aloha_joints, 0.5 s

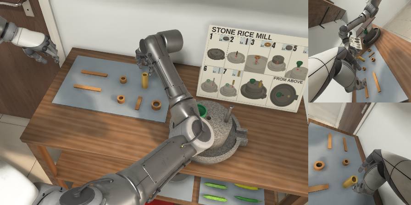R joints 60 37 -39 81 76 -72 -16, 763 -135 113, 1 0 -100, 50 86 1, 23, tips 14 23 134, 16 78 136, 7 47 80, -11 44 71. L joints 76 80 -69 126 100 -34 -20, 593 172 218, 26 -16 -95, -21 95 -22, 18, tips 15 -26 134, 17 -75 135, 7 -47 80, -11 -44 72. Torso joints 642. Camera -24 -406 934, 60 17 -78, 31 -95 2
[1.320, 1.393, -1.213, 2.197, 1.752, -0.592, -0.354, 0.18, 0.015, -0.026, 0.134, 0.017, -0.075, 0.135, 0.007, -0.047, 0.080, -0.011, -0.044, 0.072, 1.053, 0.654, -0.685, 1.419, 1.321, -1.253, -0.287, 0.22, 0.014, 0.023, 0.134, 0.016, 0.078, 0.136, 0.007, 0.047, 0.080, -0.011, 0.044, 0.071, 0.642]

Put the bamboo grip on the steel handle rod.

[1.320, 1.393, -1.213, 2.197, 1.752, -0.592, -0.353, 0.18, 0.014, -0.026, 0.134, 0.016, -0.076, 0.136, 0.007, -0.047, 0.081, -0.011, -0.044, 0.072, 1.016, 0.633, -0.705, 1.400, 1.287, -1.214, -0.300, 0.15, 0.015, 0.029, 0.134, 0.016, 0.074, 0.136, 0.007, 0.047, 0.080, -0.011, 0.044, 0.071, 0.642]
